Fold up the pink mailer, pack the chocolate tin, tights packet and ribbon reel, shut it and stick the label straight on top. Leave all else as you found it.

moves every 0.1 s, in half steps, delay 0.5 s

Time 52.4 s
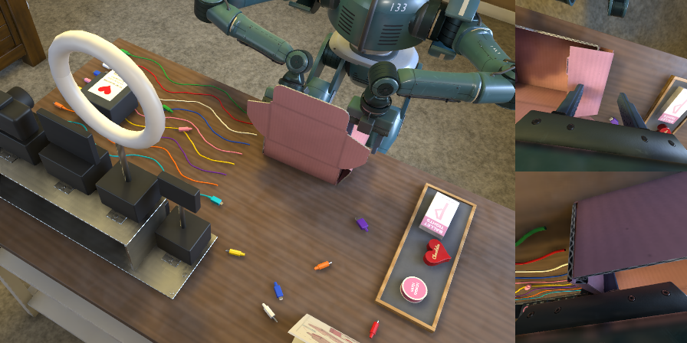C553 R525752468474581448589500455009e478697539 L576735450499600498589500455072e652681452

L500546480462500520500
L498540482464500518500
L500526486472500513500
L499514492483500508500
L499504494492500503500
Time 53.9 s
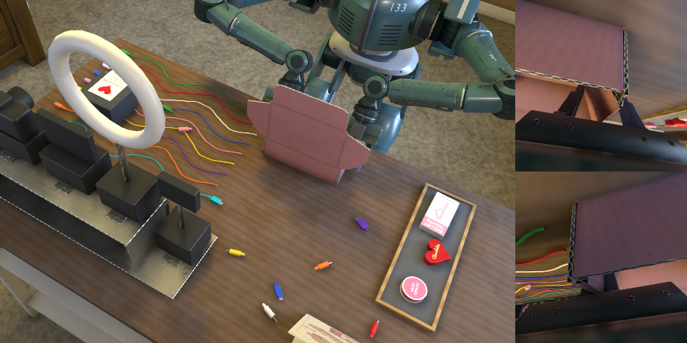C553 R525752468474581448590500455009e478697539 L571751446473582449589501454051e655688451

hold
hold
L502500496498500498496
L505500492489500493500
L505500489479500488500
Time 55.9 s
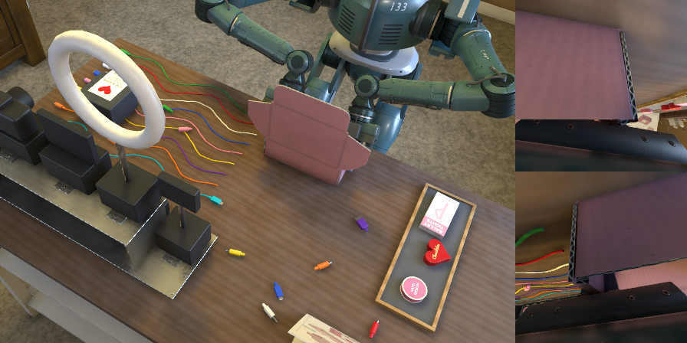C553 R525753468474582448589500455009e478697539 L572753444481575437588485455017e648688450

hold
hold
hold
L504500504525496491540e514522498
L506454517558494486540e530516499
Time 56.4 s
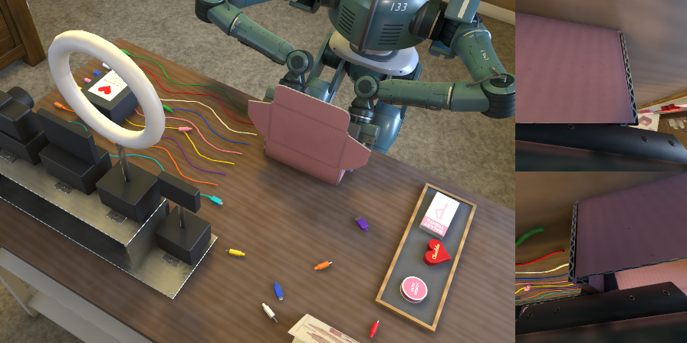C553 R525753468474582448589500455009e478697539 L572753444481576438588485455017e648688450

L508406519569490491540e530486503
L511398529569484495540e518472504
L512430521550458505540e512480503
L515468512531432511533
L519490506521418512500
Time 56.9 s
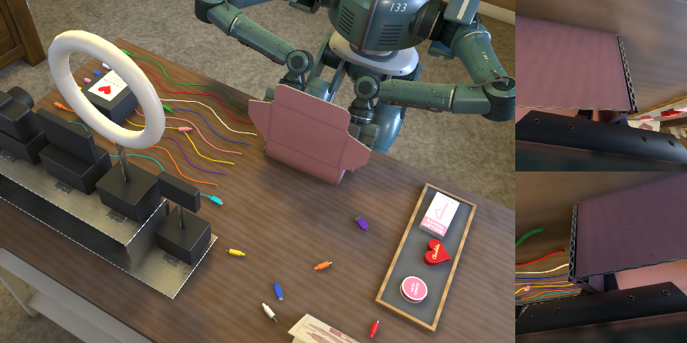C553 R525753468474582449589500455009e478697539 L573752445486585449588488455027e650689450

L522496504519416514500
L521498506517416514500
L522498504517416514500
L522498504519416512500
L522498504519414512500e537498508
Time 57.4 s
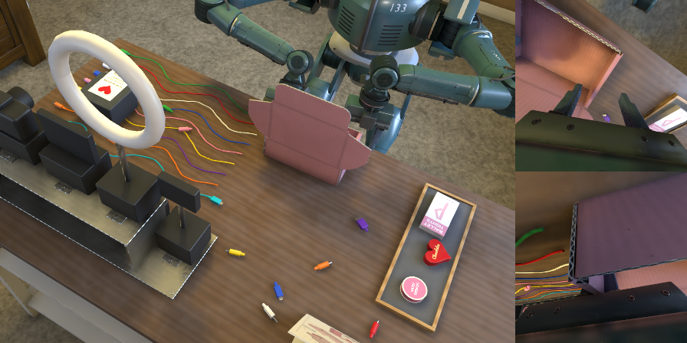C553 R525753468474582449589500455009e478697539 L577735450491599489599507488072e655687451

L520498502519414514500
L520496500519416514500
L518498498519416514500
L517498496519416514500
L517498492519416514500
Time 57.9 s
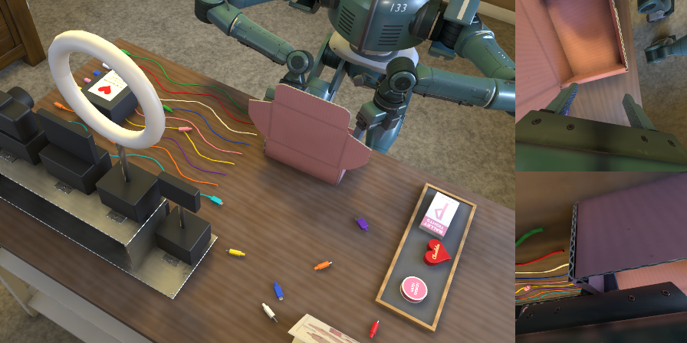C553 R525753468474582449589500455009e478697539 L583733451485599496573514566083e666688452

L522496482519418512500
L536496448511428507500
L552494411504440502500e540496518
L558496388500448500500
L555494381500452500500
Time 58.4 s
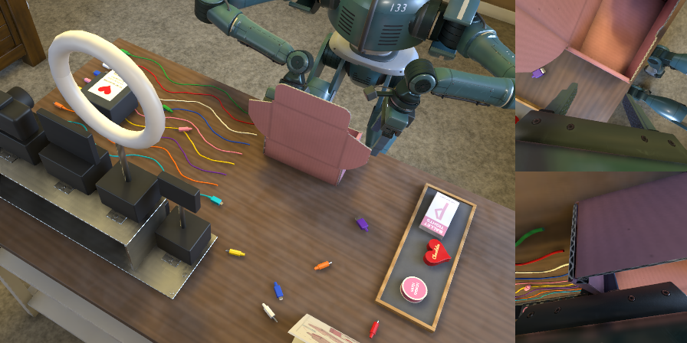C553 R525753468474582449589500455009e478697539 L588732451475597497506505600083e676690455

L551496379500452500500
L552496377500452500500
L552496377500452500500
L551496379498452500500
L551494379498452498500
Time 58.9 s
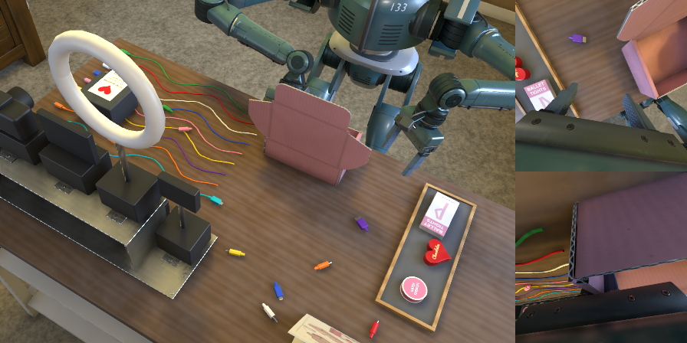C553 R525753468474582449589500455009e478697539 L601731429476596487453500588083e685690459

L549500385498454498500
L538532410498466500500
L522562442498478500500e483514492
L511554469
L500526486498496500500
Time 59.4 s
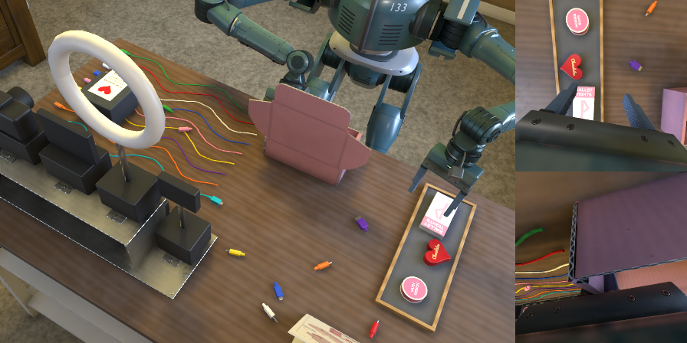C553 R525753468474582449589500455009e478697539 L615730398483596479420499560083e681690457

L498508496
hold
hold
hold
L500520500500502500500
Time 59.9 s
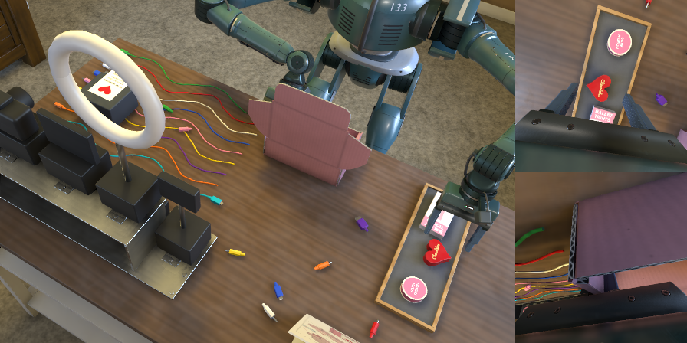C553 R525753468474582449589500455009e478697539 L621739384488596476410500544083e676692455

L502540500500506498500
L502556498
L498556498
L498548500
L498534500
L500518500
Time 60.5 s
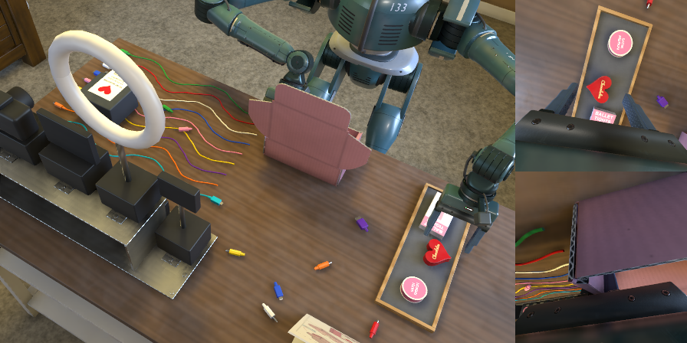C553 R525753468474582449589500455009e478697539 L622742384488596475411500545083e676693455

L500510500
hold
L498502498
hold
hold
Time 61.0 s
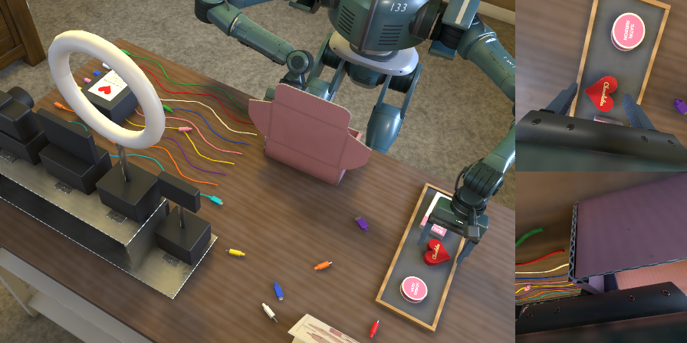C553 R525753468474582449589500455009e478697539 L622753384488596475411501546083e677697455

L498500500502500500497
hold
L498500500500500500497
hold
L500502498500500500497
hold
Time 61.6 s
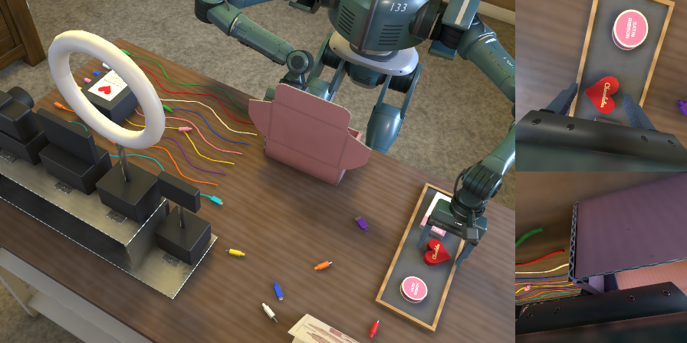C553 R525753468474582449589500455009e478697539 L622754384488596475411501546083e677698455

L498502500500500500497
L498500500
L500500498500500500497
hold
L498502500500500500497
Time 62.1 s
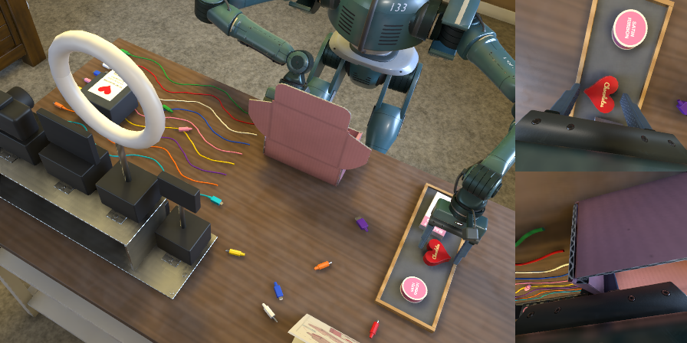C553 R525753468474582449589500455009e478697539 L622754384488596476411500546074e676698455

L498502500
L498502500500500500497
hold
L498500500500500500497
hold
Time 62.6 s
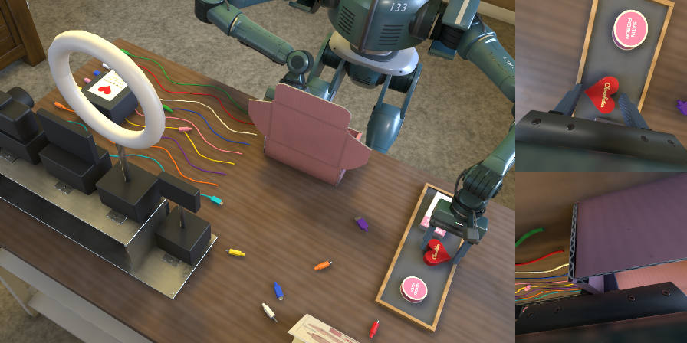C553 R525753468474582449589500455009e478697539 L622754384487596476411500546065e677698455

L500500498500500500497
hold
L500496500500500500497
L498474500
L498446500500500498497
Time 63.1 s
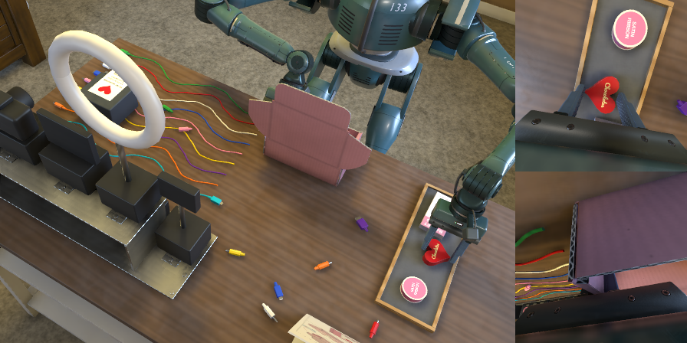C553 R525753468474582449589500455009e478697539 L622754384487596476411500546059e677698455

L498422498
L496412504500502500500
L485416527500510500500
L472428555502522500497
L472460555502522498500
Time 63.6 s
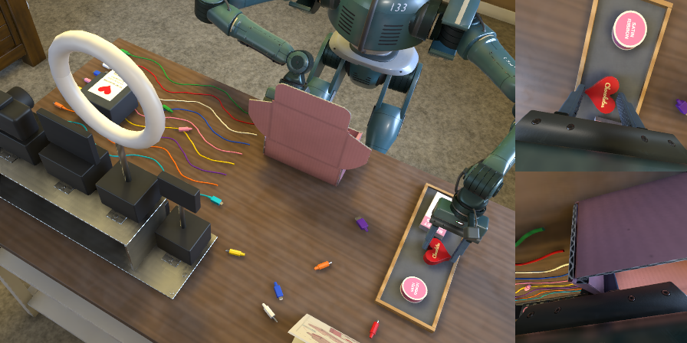C553 R525753468474582449589500455009e478697539 L622750384487596475411500546058e677696455

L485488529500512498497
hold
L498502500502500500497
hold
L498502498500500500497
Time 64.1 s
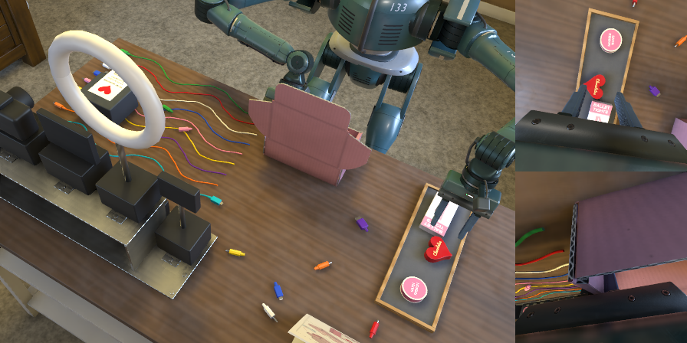C553 R525753468474582449589500455009e478697539 L618729391485596477416500555052e679689456

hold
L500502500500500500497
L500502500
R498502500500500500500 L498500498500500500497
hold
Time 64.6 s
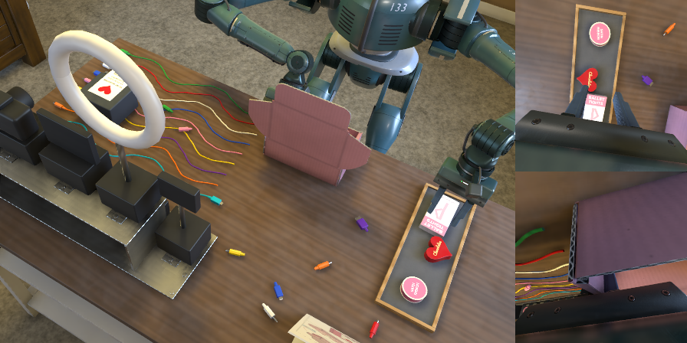C553 R525753468474582449589500455009e478697539 L617729393485596478418500557046e679689456

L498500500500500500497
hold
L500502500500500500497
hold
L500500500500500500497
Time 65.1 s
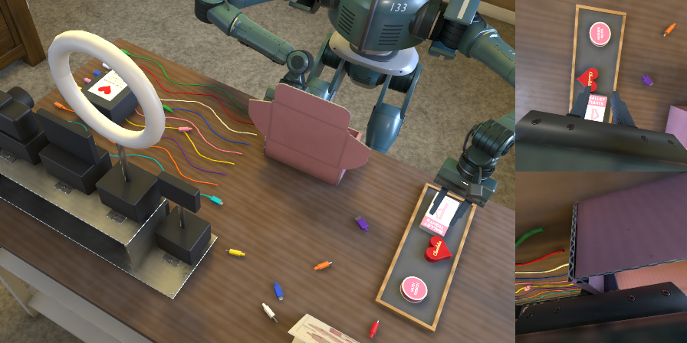C553 R525753468474582449589500455009e478697539 L617729393485596478418500557037e679689456

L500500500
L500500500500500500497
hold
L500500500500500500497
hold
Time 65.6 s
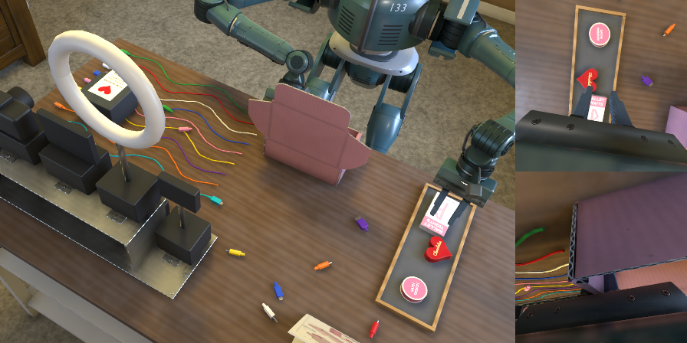C553 R525753468474582449589500455009e478697539 L617729393485596478418500557031e679689456

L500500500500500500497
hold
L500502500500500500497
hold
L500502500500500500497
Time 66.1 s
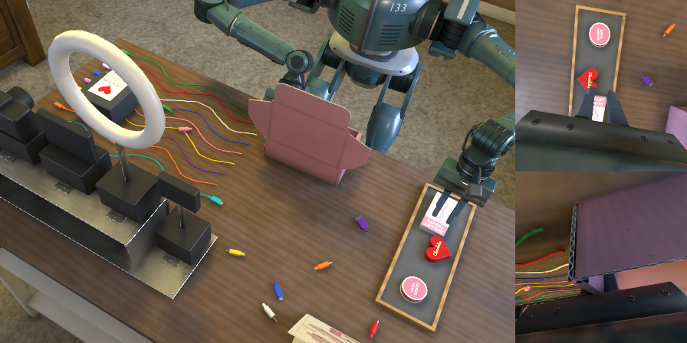C553 R525753468474582449589500455009e478697539 L617729393485596478418500557022e679689456

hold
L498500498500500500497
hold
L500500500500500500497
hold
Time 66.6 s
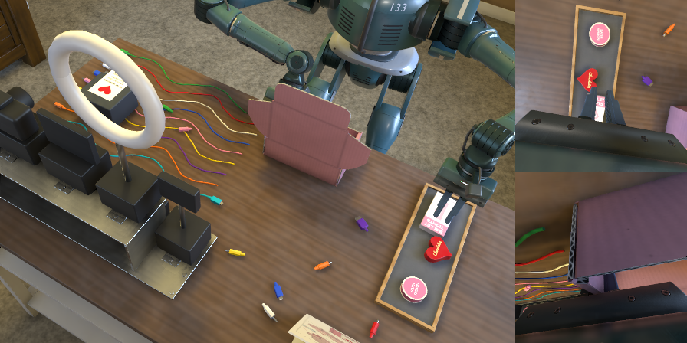C553 R525753468474582449589500455009e478697539 L617729393485596478418500557016e679689456

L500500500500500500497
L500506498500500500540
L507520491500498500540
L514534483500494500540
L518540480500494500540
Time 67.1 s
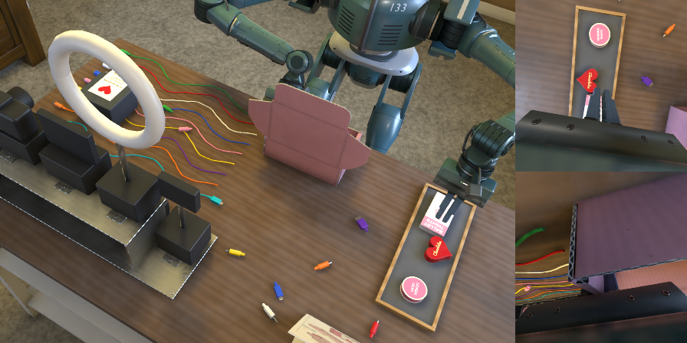C553 R525753468474582449589500455009e478697539 L617729393484596478418500557004e679689456

L516540480500494500540
L516540480500494500540
L514542483500494500537
L511542487
L509544491500498500500
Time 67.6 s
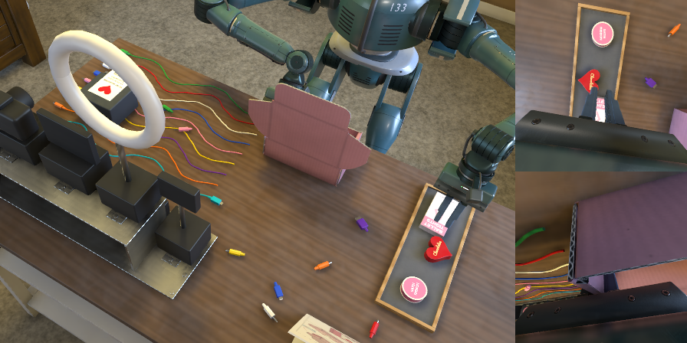C553 R525753468474582449589500455009e478697539 L619734391485596477417500555024e679691456

L505546494
L502546498
L500536500
L500526500
L498516500
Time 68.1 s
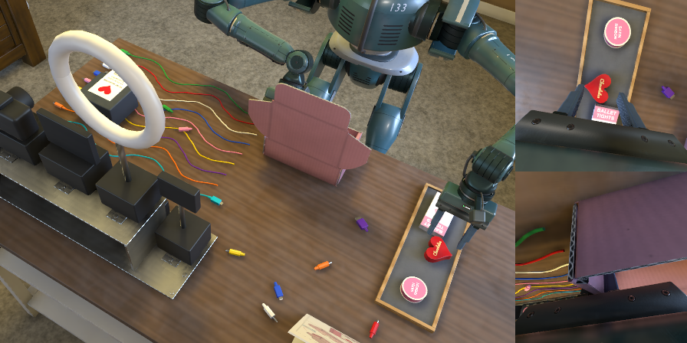C553 R525753468474582449589500455009e478697539 L623744387486596477414500552069e679695456

hold
L498502500
hold
hold
hold
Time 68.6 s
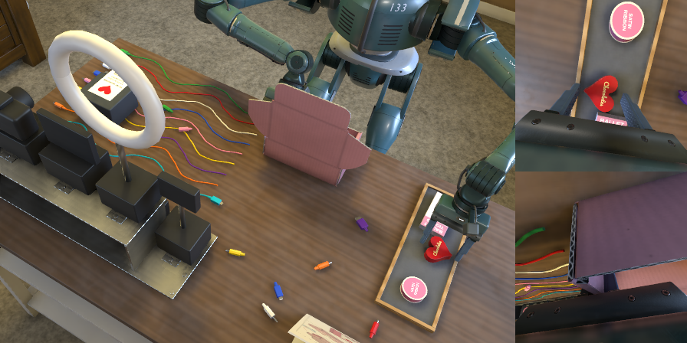C553 R525753468474582449589500455009e478697539 L623754386486596477414500551074e679699456

hold
L502500500
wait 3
L500500500500498500497
hold
L500500500500500500497
hold
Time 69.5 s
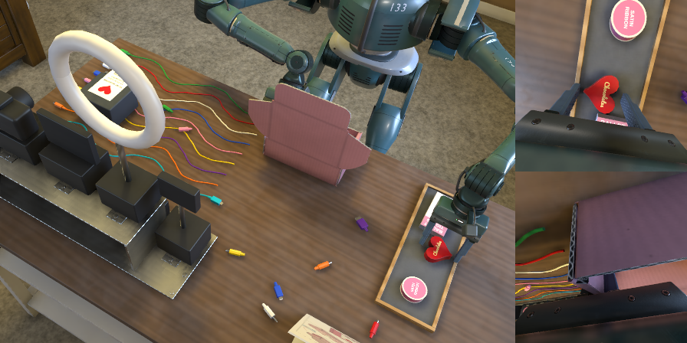C553 R525753468474582449589500455009e478697539 L623754387486596477414500551074e680699456

L500500500500500500497
hold
L500500500500500500497
hold
L500500500500500500497
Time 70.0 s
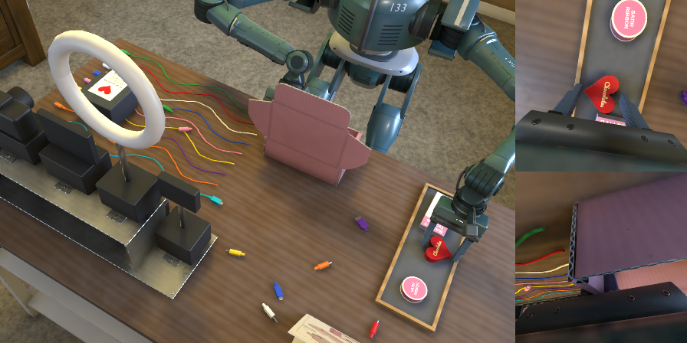C553 R525753468474582449589500455009e478697539 L623754387486596476414500551069e680699456

hold
L498500498500500500497
hold
L500500500500500500497
hold
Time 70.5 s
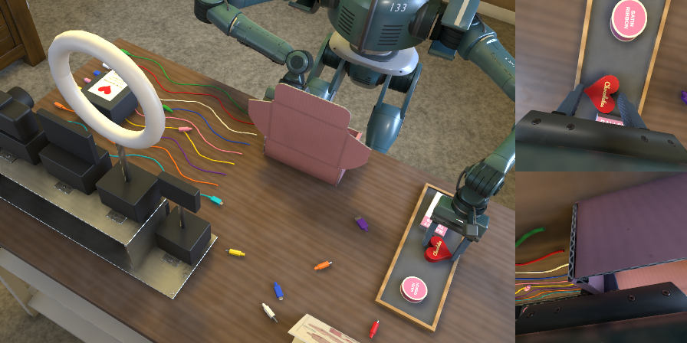C553 R525753468474582449589500455009e478697539 L623754387486596476414500551060e680699456

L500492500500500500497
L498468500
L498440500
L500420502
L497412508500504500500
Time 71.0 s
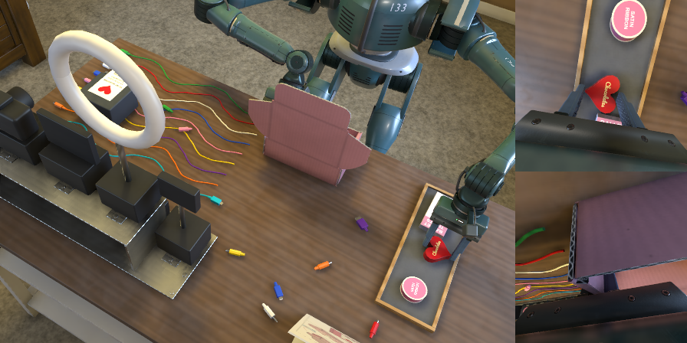C553 R525753468474582449589500455009e478697539 L623754386486596476414500551058e680699456

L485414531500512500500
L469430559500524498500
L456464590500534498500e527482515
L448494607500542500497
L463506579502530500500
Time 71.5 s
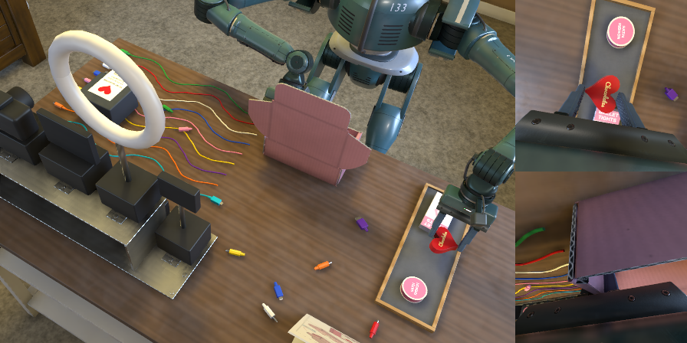C553 R525753468474582449589500455009e478697539 L623739387486596476414500552059e680694456

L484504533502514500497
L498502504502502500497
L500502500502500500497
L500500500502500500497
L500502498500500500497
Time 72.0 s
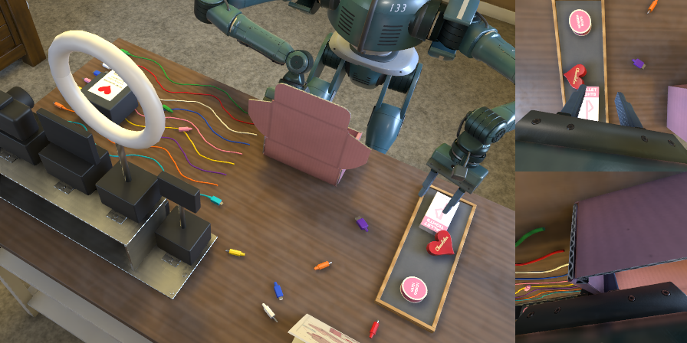C553 R525753468474582449589500455009e478697539 L613730406480596480430501572052e684690459

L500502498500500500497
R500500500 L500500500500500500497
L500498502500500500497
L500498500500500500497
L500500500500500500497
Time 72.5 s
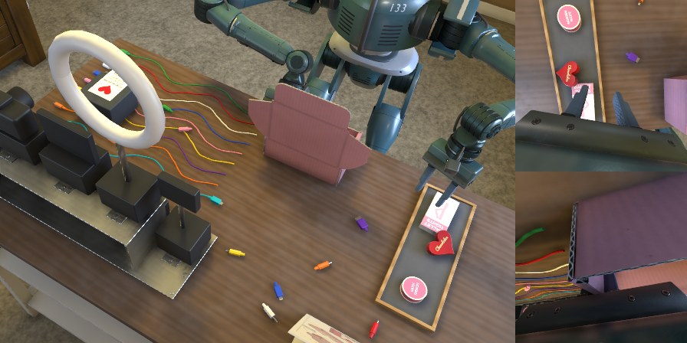C553 R525753468474582449589500455009e478697539 L613730407480596481432500573045e685690459

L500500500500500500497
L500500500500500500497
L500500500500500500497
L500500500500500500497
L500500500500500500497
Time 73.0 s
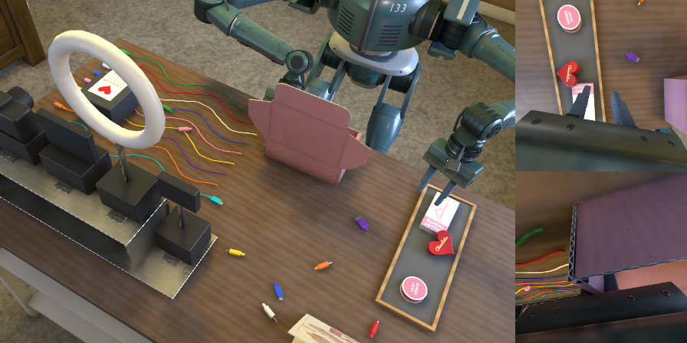C553 R525753468474582449589500455009e478697539 L613730407480596481432500573037e685690459

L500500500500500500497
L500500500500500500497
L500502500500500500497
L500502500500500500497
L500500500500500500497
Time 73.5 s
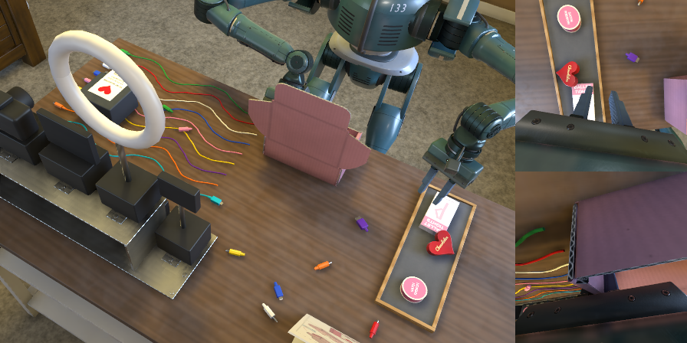C553 R525753468474582449589500455009e478697539 L613730408480596481432500574030e685690459

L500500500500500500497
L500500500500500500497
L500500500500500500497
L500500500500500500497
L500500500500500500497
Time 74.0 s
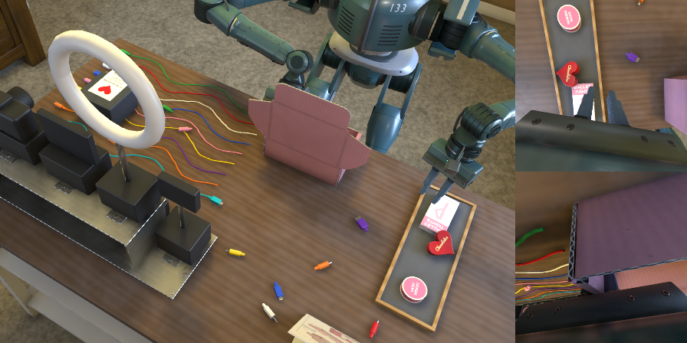C553 R525753468474582449589500455009e478697539 L613730408480596481432500574022e685690459

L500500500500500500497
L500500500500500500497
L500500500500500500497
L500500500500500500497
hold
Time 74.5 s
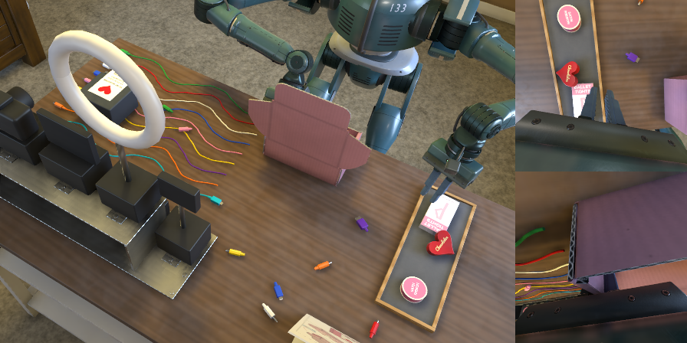C553 R525753468474582449589500455009e478697539 L613730408480596481432500574015e685690459

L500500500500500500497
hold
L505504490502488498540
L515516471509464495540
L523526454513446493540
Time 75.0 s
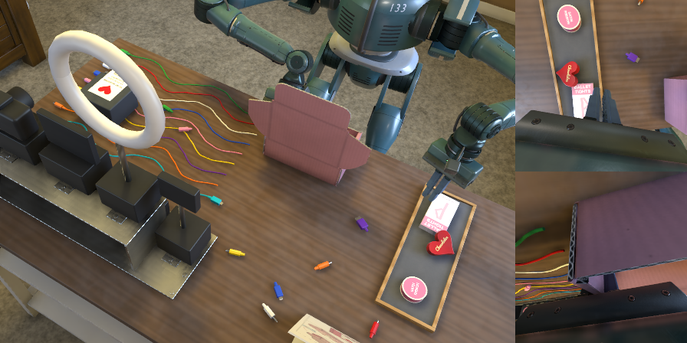C553 R525753468474582449589500455009e478697539 L613730408480596481432500574007e685690459

L528528449515438494540
L528528449515438492540
L527528451515438492540
L525530454513440491538
L522534460511446493500
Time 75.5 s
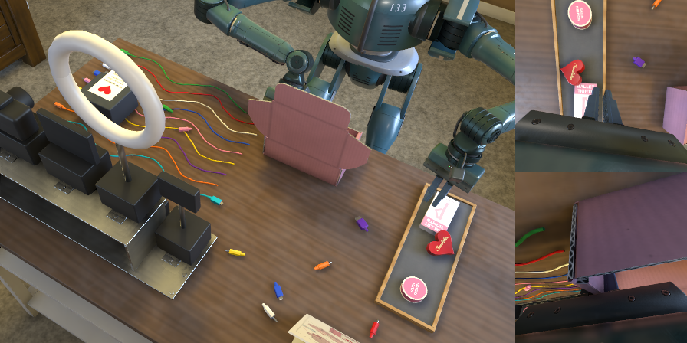C553 R525753468474582449589500455009e478697539 L615733402487598483418499557019e681690457

L515544469509460495500
L508558483504480496500
L503560494
L500546498
L500530498
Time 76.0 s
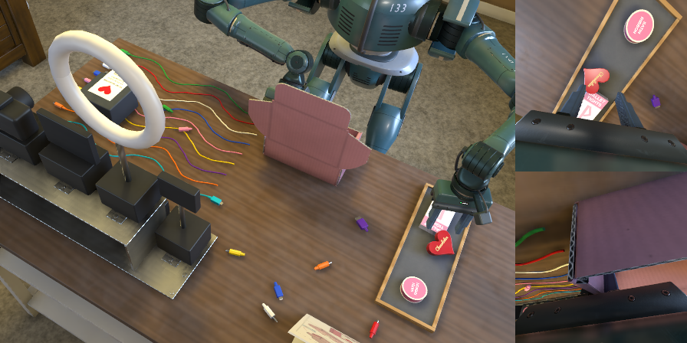C553 R525753468474582449589500455009e478697539 L622740391500600491401501511059e671691454

L500520500
L500514500
L500508500
L500506500
L500502500
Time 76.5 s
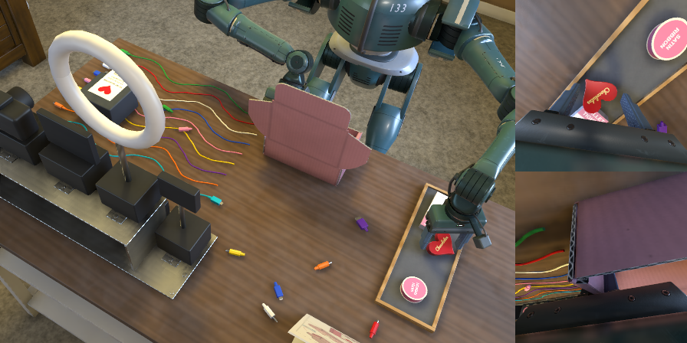C553 R525753468474582449589500455009e478697539 L623753388503600495400503498075e666697452

hold
hold
hold
L500500500500500500494
hold
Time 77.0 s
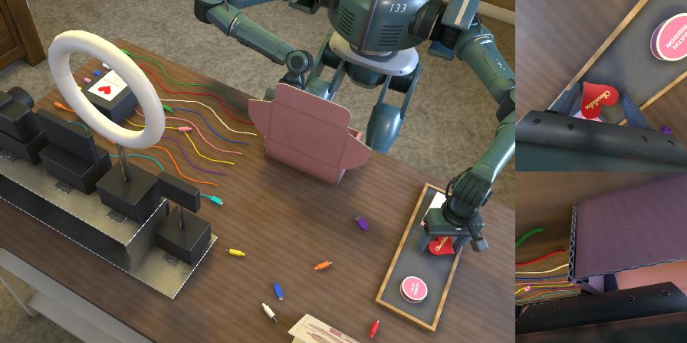C553 R525753468474582449589500455009e478697539 L623755388503600494400503498075e666698452

L500500500500500500494
hold
L500500500500500500494
hold
L500500500500500500494
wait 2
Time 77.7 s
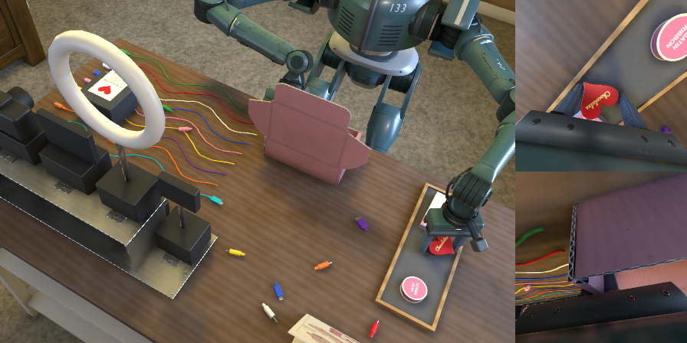C553 R525753468474582449589500455009e478697539 L623755388503600494400503498064e666698452

hold
L500488500500500500504
L500462500
L502436500494500501500
L504426502480500502500
L502430514465508504500
L495440532455520505500e591476536
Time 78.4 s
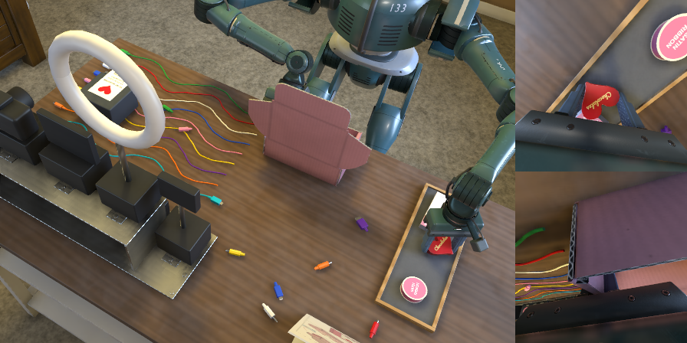C553 R525753468474582449589500455009e478697539 L623755388503600494400503498058e666698452

L480454558459532506500
L456474590477548504500
L438488610494562501500
L433494617502568500500
L433496619504568500500
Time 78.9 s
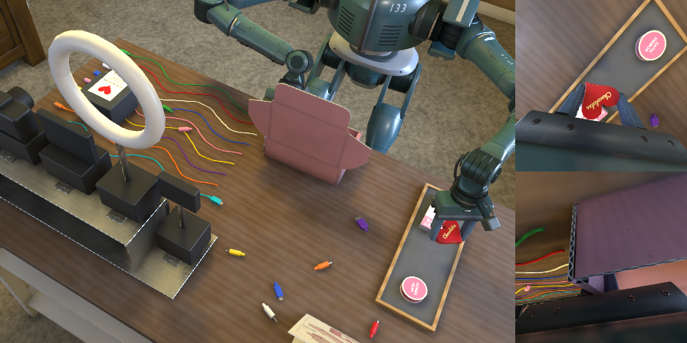C553 R525753468474582449589500455009e478697539 L624739390500597477400501502058e679691456

L435496622502566498500
L433496621502568498500
L431496621502568498500e485494490
L425498617502570500500e468492482
L414498605502574500500e448488474
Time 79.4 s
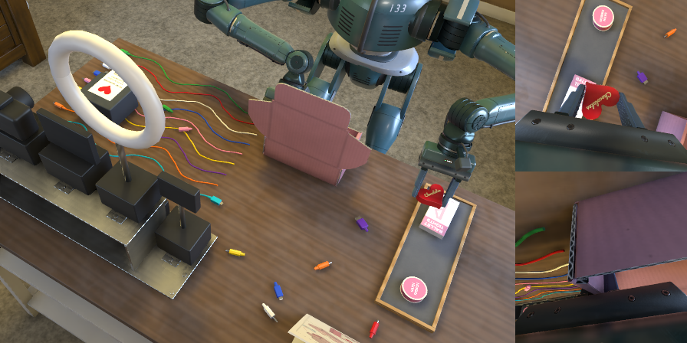C553 R525753468474582449589500455009e478697539 L611733414482592466412500547058e690691462

L402500590502576498500
L388502570500578498500
L380502553500578500500
L377504543500576502500
L384512534500570502500
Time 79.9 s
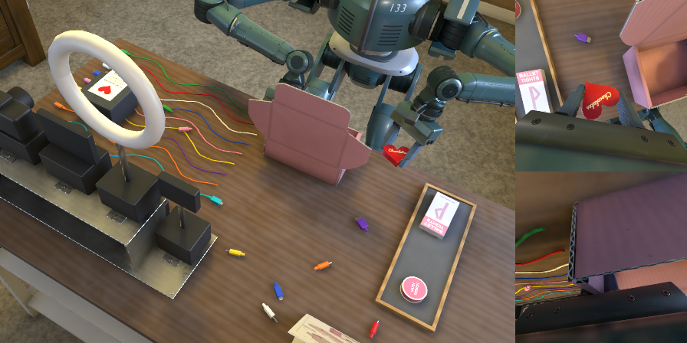C553 R525753468474582449589500455009e478697539 L593732444467593483454500589058e684689459

L403532526500558500500
L432554517500542500500
L467570508
L486576502500506502500
L485572506e488526501
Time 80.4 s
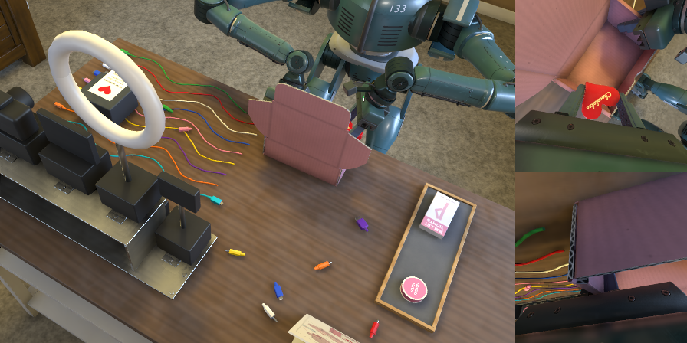C553 R525753468474582449589500455009e478697539 L563732460464593508522500598058e654691450

L481560510e480518502
L485540506e482516502
L494524503
L498510500
L500506500
